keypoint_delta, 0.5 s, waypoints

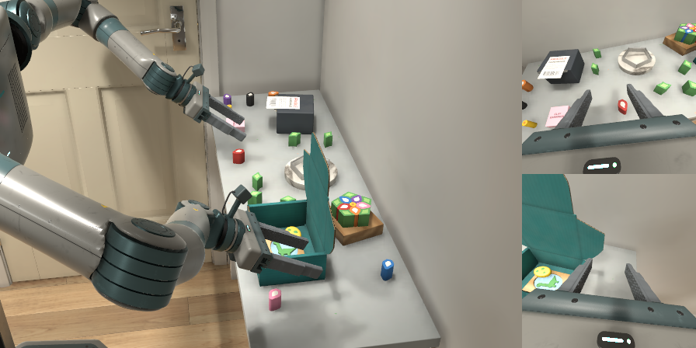R 89 853 960, 84 50 22, 25 0 -97, 76. L -61 903 1553, 79 61 6, 8 -1 -100, 82. Base. Camera 1777, 0 56 83, 100 0 0

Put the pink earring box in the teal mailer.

R500500500500500500500500500 L447515659496502496501501496 B500500500
